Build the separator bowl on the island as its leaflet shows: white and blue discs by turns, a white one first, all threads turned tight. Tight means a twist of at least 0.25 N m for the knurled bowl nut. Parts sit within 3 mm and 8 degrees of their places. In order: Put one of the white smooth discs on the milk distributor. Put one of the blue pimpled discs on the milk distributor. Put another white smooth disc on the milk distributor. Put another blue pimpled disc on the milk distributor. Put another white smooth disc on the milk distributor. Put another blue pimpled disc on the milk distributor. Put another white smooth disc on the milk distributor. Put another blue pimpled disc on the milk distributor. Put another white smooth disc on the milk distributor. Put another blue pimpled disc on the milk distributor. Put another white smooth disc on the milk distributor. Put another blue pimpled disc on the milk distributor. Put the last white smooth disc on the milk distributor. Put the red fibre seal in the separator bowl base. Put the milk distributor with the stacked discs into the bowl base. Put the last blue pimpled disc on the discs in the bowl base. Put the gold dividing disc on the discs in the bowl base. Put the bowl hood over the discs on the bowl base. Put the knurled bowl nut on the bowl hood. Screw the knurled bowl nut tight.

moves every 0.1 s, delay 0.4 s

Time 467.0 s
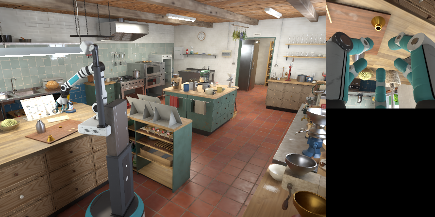C517 R248654737463592509413469460048t500468647i530490646m519526646r481526647l470490646e358548706

R469540511498500493500
R469540510498500493500
R469540510499500493500
R469539511499500493500
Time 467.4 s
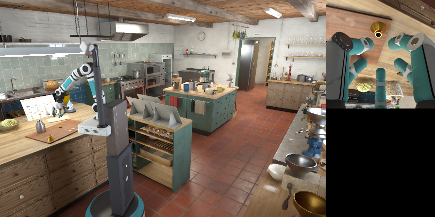C517 R236669741473596506411477461048t500468647i530490646m519526646r481526647l470490646e337550712

R470539511498500493500
R470540510498500493500
R470540510499500494500
R472541509499500494500
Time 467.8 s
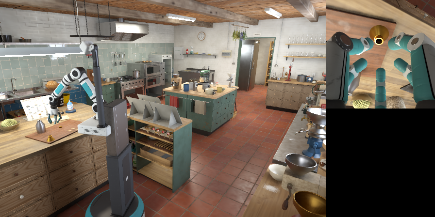C517 R222688745485599504409488462048t500468647i530490646m519526646r481526647l470490646e311561720

R477542508499500495500
R488538505499500498500
R498530502
R502516500
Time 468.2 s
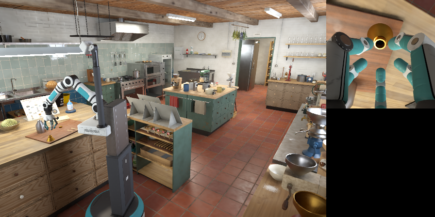C517 R208706749496600501408497462048t500468647i530490646m519526646r481526647l470490646e291579726

hold
hold
hold
R500505501
